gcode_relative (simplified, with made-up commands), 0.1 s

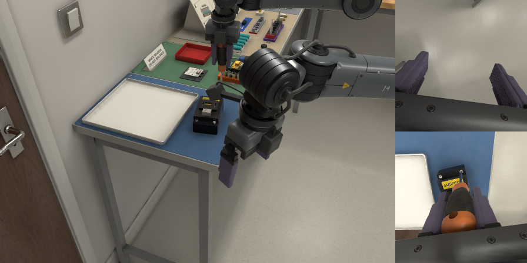R 389 -352 190, 0 0 -100, -88 48 0, 34. L 500 146 250, 5 -14 -99, -89 -46 2, 94. Base. Camera 704 599 742, -18 -74 -64, -97 25 -1

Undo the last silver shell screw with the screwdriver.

T1 G91 G1 X-0.4 Y0.1 Z-0.3 A0.0 B0.0 C-11.9 S0.0
